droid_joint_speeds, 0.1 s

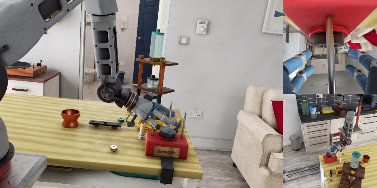R joints 30 48 120 63 -58 -102, 645 -455 119, 5 -90 -42, 100 5 2, 70, tips 18 -43 147, 18 44 147, -18 41 146, -18 -41 146. Torso joints 507. Base. Camera -230 -342 454, 96 0 -26, 3 -100 10

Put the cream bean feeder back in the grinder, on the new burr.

[0.19, -0.45, 0.31, -0.64, 0.38, -0.07, 0.46, 0.000, 0.000, 0.000, 0.000, 0.000, 0.000, 0.000, 0.000, 0.000, 0.000, 0.000, 0.000, 0.000, 0.000, 0.000, 0.00]
